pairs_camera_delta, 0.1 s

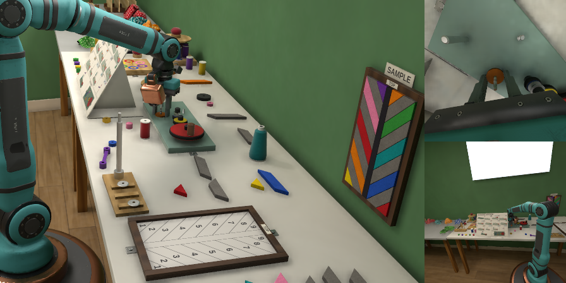R -174 -101 1791, -8 91 41, 94 21 -27, 36. Base. Camera 690, 8 -91 -41

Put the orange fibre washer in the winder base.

position x=-1 y=+2 z=+1 grip=-10 | base forward=+0 left=+0 turn_left=+0.0
